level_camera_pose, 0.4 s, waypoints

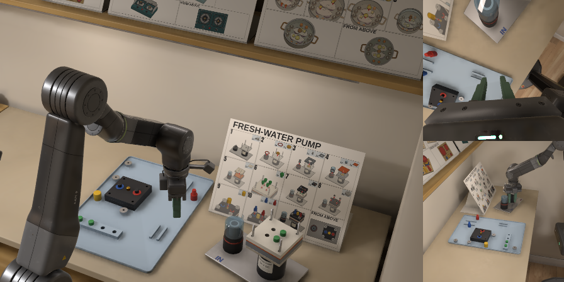R -58 1056 1232, 1 100 -1, 8 -1 -100, 29. Base. Camera 1219, 2 56 83, 100 -4 0
R486764558501600499508499400029 B500500500

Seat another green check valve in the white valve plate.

R451775570500600500508500400029
